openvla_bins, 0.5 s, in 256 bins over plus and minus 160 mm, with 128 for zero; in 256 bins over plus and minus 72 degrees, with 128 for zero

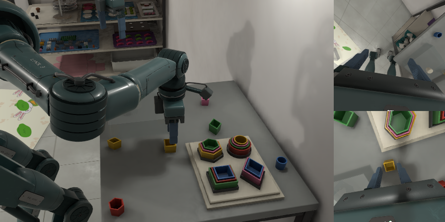R 15 60 870, 1 82 57, 10 57 -82, 41. L -189 -282 1128, 0 81 58, 65 44 -62, 110. Base. Camera 612, 0 -81 -58

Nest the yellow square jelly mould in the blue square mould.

125 131 132 128 129 129 96 128 128 128 128 128 128 255 128 128 128
